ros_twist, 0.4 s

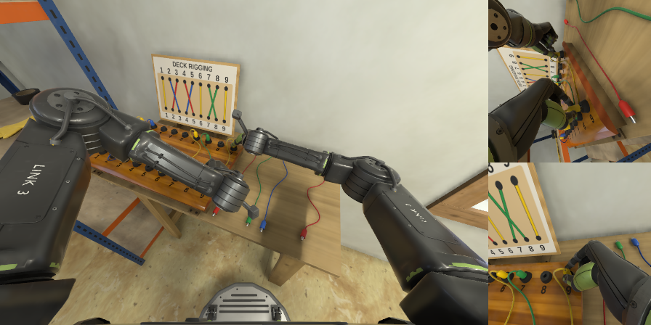R 646 39 87, 36 65 -67, 83 -56 -10, 2, tips 12 34 124, 16 57 126, 6 45 62, -10 43 56, -22 42 51. L 433 125 91, 21 71 -68, -96 29 1, 1, tips 15 -35 124, 16 -59 125, 7 -44 65, -10 -41 57, -22 -41 52. Base. Head 0 46. Camera 104 0 525, 69 0 -72, 0 -100 0

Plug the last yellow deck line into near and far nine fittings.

right_twist: {linear: {x: 0.000, y: 0.000, z: 0.000}, angular: {x: 0.00, y: 0.00, z: 0.00}}
right_gripper: {position: 0.000}
right_thumb: {thumb_x: 0.000, thumb_y: 0.000, thumb_z: 0.000}
right_index: {index_x: 0.000, index_y: 0.000, index_z: 0.000}
right_middle: {middle_x: 0.000, middle_y: 0.000, middle_z: 0.000}
right_ring: {ring_x: 0.000, ring_y: 0.000, ring_z: 0.000}
right_little: {little_x: 0.000, little_y: 0.000, little_z: 0.000}
left_twist: {linear: {x: -0.007, y: 0.002, z: -0.009}, angular: {x: 0.00, y: -0.01, z: -0.18}}
left_gripper: {position: 0.000}
left_thumb: {thumb_x: 0.000, thumb_y: 0.003, thumb_z: 0.005}
left_index: {index_x: -0.001, index_y: -0.002, index_z: 0.004}
left_middle: {middle_x: 0.000, middle_y: -0.003, middle_z: -0.005}
left_ring: {ring_x: -0.001, ring_y: -0.006, ring_z: -0.005}
left_little: {little_x: -0.001, little_y: -0.002, little_z: -0.003}
cmd_vel: {linear: {x: 0.000, y: 0.000}, angular: {z: 0.000}}
head: {pan: 0.00, tilt: 0.00}
